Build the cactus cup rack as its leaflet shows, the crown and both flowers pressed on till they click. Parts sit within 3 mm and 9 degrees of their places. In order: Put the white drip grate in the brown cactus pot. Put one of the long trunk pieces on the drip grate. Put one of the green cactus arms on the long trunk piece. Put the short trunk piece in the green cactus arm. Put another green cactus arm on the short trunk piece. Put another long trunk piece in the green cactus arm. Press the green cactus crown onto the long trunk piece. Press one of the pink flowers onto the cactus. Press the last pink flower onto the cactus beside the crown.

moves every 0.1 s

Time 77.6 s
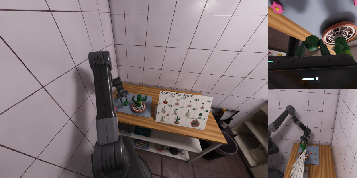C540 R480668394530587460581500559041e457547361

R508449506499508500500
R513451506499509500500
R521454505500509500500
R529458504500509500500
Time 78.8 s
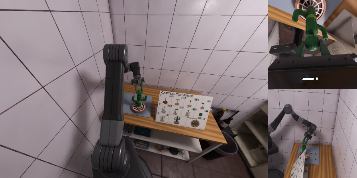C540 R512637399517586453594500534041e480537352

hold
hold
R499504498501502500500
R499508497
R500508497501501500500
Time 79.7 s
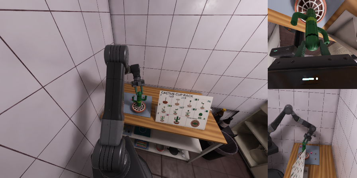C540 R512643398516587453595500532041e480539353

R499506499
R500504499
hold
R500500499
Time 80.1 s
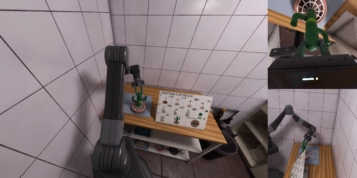C540 R512644399516587453595500532041e480539355

R499497499
hold
hold
R499499498
R499499498500500500500
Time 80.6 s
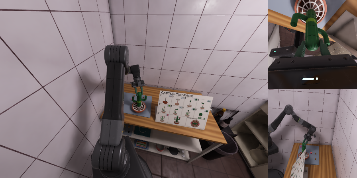C540 R512644398516587453595500532041e480539354

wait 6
R500499499500500500520
hold
hold
hold
hold
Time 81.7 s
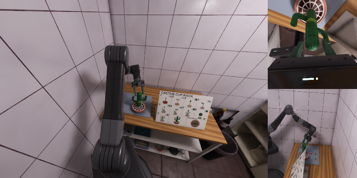C540 R512644398516587453595500532061e480539354

hold
R498498500
R496491508501501500500
R492487518501502499500
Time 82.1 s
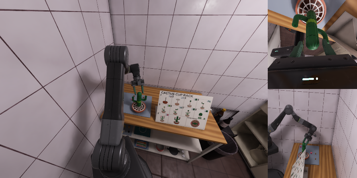C540 R512642400516587453595500532061e480539354

R482494526501503500500
R471505528502506501500
R461513520504512501500
R454518509506517501486
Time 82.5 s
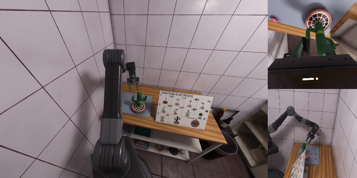C540 R497645411509589455598499518061e475545359

R451521499507520501500
R452522492508523501500
R453523486508524500500
R455523483508523499500
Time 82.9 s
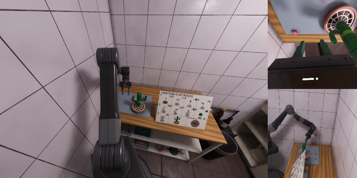C540 R476655408495594465599499484047e469542357

R457525482508523499500
R459526481508523499500
R462528480507523498500
R465530481507522497500
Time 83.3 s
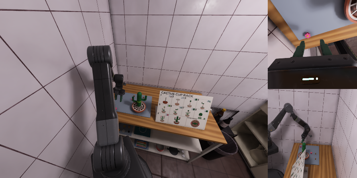C540 R459668400489597479587500451047e461539353

R472532483506519497500
R479531487505516497500
R488525492503511498500
R495518496502506499500
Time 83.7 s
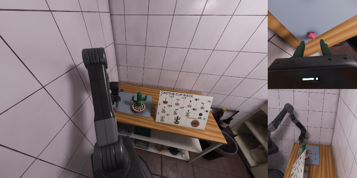C540 R451680395489599487575500434047e454542355

R499508498
hold
R500499499
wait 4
R501500500
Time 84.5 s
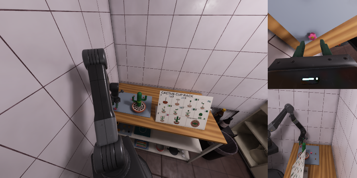C540 R451682395489599488574500433047e453543356

hold
hold
R500501499
R499511498499501501500
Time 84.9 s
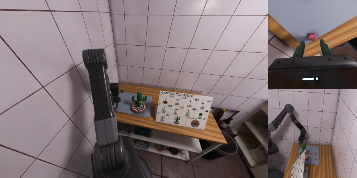C540 R451682396489599488574500433047e453544356

R499521497
R500521498
R500515498
R500508499
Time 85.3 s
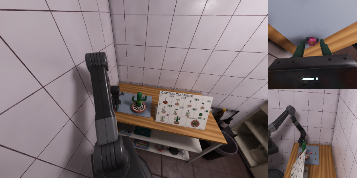C540 R451691395488598487574500432047e452549361

R500503499500500500460
R500501499500500500460
R500501499500500500460
hold
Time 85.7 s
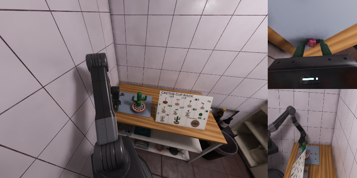C540 R451692395488598487574500432047e452550362

hold
R500500499501500500472
hold
hold
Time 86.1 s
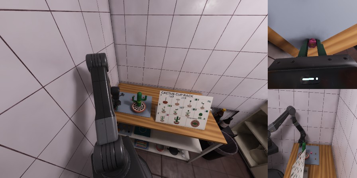C540 R451692395488598487574500432026e452550362

hold
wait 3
R501489500500494500500
R504478501500487500500
R511469501500482500500
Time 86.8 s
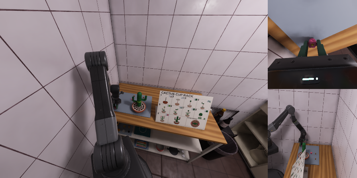C540 R452686395490598486582500443026e453547359

R517465502499478499500
R522464505499476499500
R524464508500475500500
R526465510500474500500
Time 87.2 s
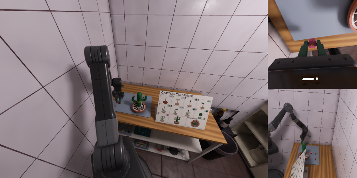C540 R462670398496598483597500477026e458539353

R527466512500474500500
R529469513500474500500
R532471512500474500500
R535474509500475499500
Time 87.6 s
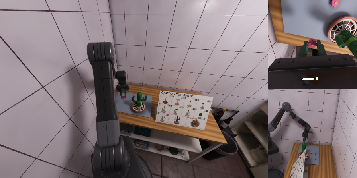C540 R476657404502598483599501517026e465535349

R537476508500475499500
R535480506500476500500
R532484504500479500500
R525490502500485499500
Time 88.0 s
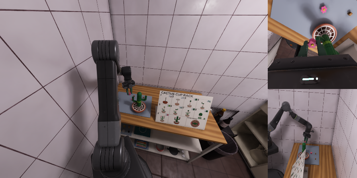C540 R490649407508598484588501548026e471532346

R518495501500490499500
R509498500500494500500
hold
hold
R499499499
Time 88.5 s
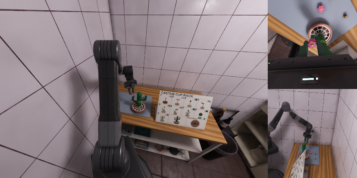C540 R494648408509598485584500555026e473532346

R500499497
R505502489501502500500
R509504481501503500500
R507505485
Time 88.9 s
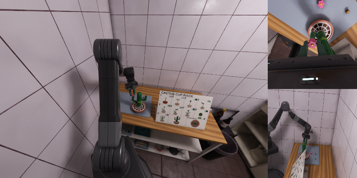C540 R497650403509599485585500552026e474531344

R502506494500501500500
R500507499
R500506499
R500504499
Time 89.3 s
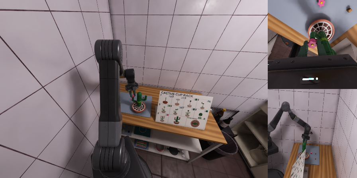C540 R497653402509598485585500552026e474532345

R500504499
R500505498
R501506498
R502506498
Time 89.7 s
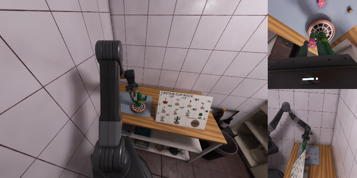C540 R497654403509599485585500552026e475533347

R503508498
R504508497
R504507497
R502502498
R500497498
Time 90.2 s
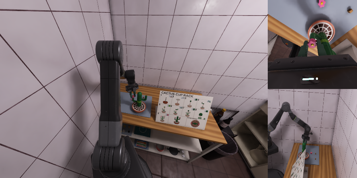C540 R497654403508599485585500552026e475533347

R499497498
hold
hold
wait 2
R498498498
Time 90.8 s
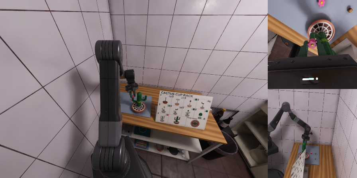C540 R497654402509598485585500552026e474532346

hold
hold
hold
R499499499500500500500
hold
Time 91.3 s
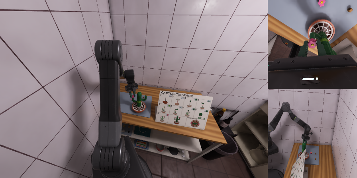C540 R497654402509598485585500552026e474532346

hold
hold
R500499499
hold
hold
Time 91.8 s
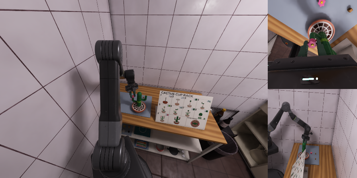C540 R497654402509598485585500552026e474532346

hold
R499499498500500500520
hold
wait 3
R500499499
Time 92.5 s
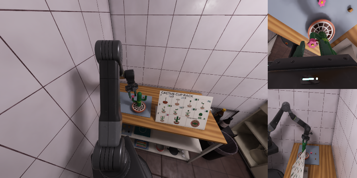C540 R497654402509598485585500552046e474532346

R499497500
R496489505
R493484513500499501500
R491492524500498501500
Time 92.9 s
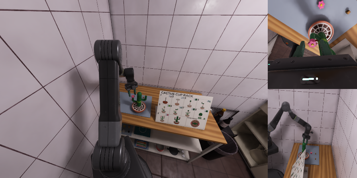C540 R495650405509598485585501552046e474532346

R490507532500497500500
R495524532500496500500
R501536527501496500500
R505541522501496500500
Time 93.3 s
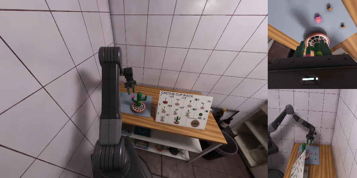C540 R493659419509598485582501557046e472543358

R505541519501497500500
R504539517501497500500
R502535514501497500500
R500526508
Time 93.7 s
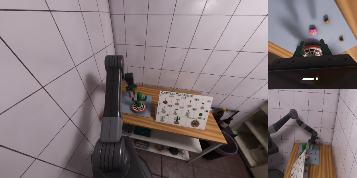C540 R495675426510598486580501560046e473556369

R500517503
R500507501
hold
hold
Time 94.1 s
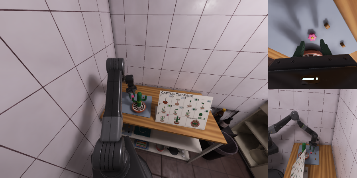C540 R495682428510599486579501561046e473560371

R499501498
R500511498500499499500
R501521498
R500521499
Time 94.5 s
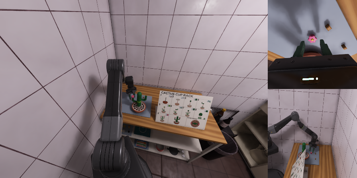C540 R495685428511598486579500562046e473563373

R500515499501500500500
R500507499
R500503498500500500460
R499501499500500500460
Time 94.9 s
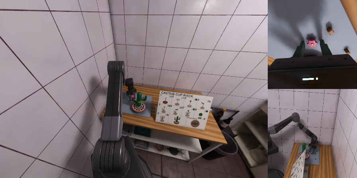C540 R495692428511598486579500562046e473566375

R499501499500500500460
hold
hold
R500499499501500500471
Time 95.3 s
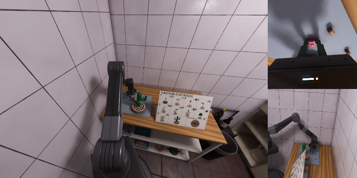C540 R495692428511598486579500562027e473566375

hold
hold
hold
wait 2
R501488498499499499500
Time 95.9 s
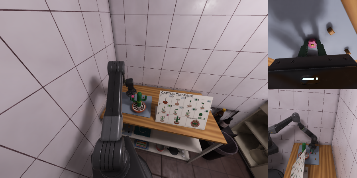C540 R495692428511598487578500562026e473566375

R503477497498497499500
R509468495498493499500
R516462494497491498500
R521459492497489497500
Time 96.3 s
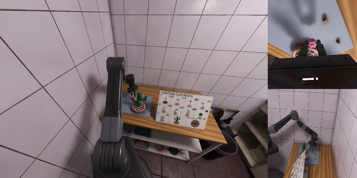C540 R501677426515598485571500570026e474558370

R524460491497488497500
R527460491498488498500
R528461491499487499500
R527461489500487499500
